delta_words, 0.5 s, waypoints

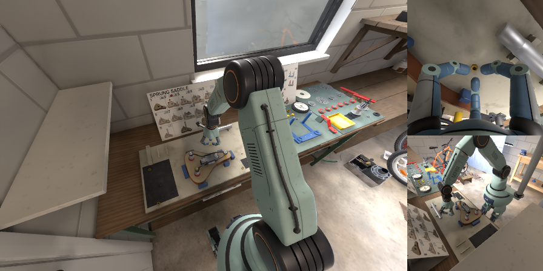R 42 679 496, 0 100 -1, 90 0 44, 22, tips 0 -19 132, 17 10 133, -16 10 133. Base. Head -22 51. Camera 709, 0 77 63, 100 0 0

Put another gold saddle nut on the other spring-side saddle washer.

R down 13 tipaway 0 open 1t500500500i500500500m500500500 E500500
